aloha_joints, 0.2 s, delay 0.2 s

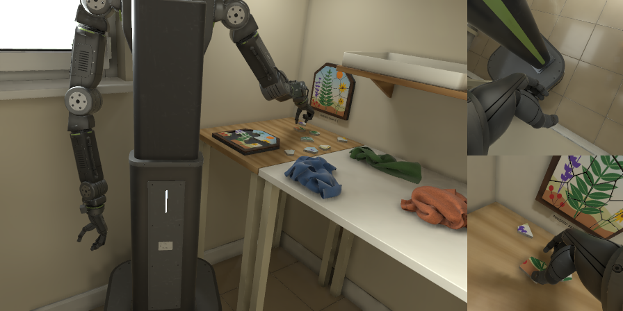R joints 5 35 24 62 12 -48 46, 426 -647 846, 19 7 -98, 34 -94 0, 28, tips 13 11 104, 13 67 105, 5 37 62, -8 34 55, -18 33 50. L joints -7 15 -105 26 -21 -12 35, -64 266 530, -8 60 -80, 6 80 60, 40, tips 13 -13 104, 18 -66 105, 3 -66 106, -10 -66 102, -23 -68 92. Torso joints 854. Base. Camera -1234 24 1335, 91 -19 -37, -18 -98 8
[-0.116, 0.260, -1.825, 0.452, -0.374, -0.215, 0.613, 0.50, 0.013, -0.013, 0.104, 0.018, -0.066, 0.105, 0.003, -0.066, 0.106, -0.010, -0.066, 0.102, -0.023, -0.068, 0.092, 0.093, 0.611, 0.421, 1.078, 0.211, -0.840, 0.811, 0.35, 0.013, 0.011, 0.104, 0.013, 0.067, 0.105, 0.005, 0.037, 0.062, -0.008, 0.034, 0.055, -0.018, 0.033, 0.050, 0.854, 0.000, 0.000, 0.000]

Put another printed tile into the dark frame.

[-0.116, 0.260, -1.825, 0.452, -0.374, -0.214, 0.613, 0.50, 0.013, -0.013, 0.104, 0.018, -0.066, 0.105, 0.003, -0.066, 0.106, -0.010, -0.066, 0.102, -0.023, -0.067, 0.092, 0.094, 0.608, 0.419, 1.082, 0.205, -0.842, 0.816, 0.35, 0.012, 0.011, 0.105, 0.013, 0.066, 0.105, 0.005, 0.037, 0.062, -0.008, 0.034, 0.055, -0.018, 0.033, 0.050, 0.854, 0.000, 0.000, 0.000]
